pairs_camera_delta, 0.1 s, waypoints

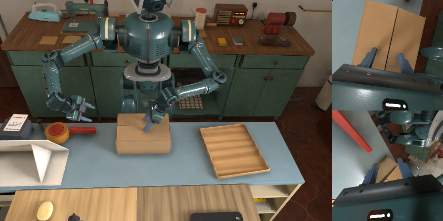R -373 16 1260, 45 28 85, 17 -96 22, 55. L -101 65 1265, -55 64 54, -9 -69 72, 60. Base. Camera 1056, 6 -72 -69

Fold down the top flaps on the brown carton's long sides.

R: position x=-29 y=+14 z=+8 rotation rx=-7.9 ry=-15.5 rz=+5.3 | L: position x=+1 y=+10 z=+10 rotation rx=+0.2 ry=+0.5 rz=-0.2 grip=+1 | base forward=+0 left=+0 turn_left=+0.0
